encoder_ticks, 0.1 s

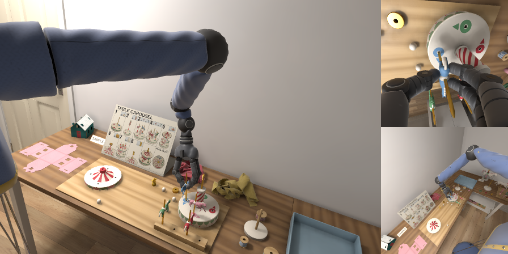R joints 94 16 -136 81 -71 16 -131, 752 -252 901, -26 -35 -90, 26 -92 28, 13, tips 0 -19 177, 15 15 178, -15 17 178. Torso joints 894. Base. Camera 17 -803 1645, 71 54 -45, 65 -76 10
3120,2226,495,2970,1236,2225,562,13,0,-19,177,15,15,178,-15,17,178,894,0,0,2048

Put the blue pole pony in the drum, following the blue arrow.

3116,2225,494,2967,1239,2222,563,0,0,-13,174,15,10,177,-15,11,176,894,0,0,2048
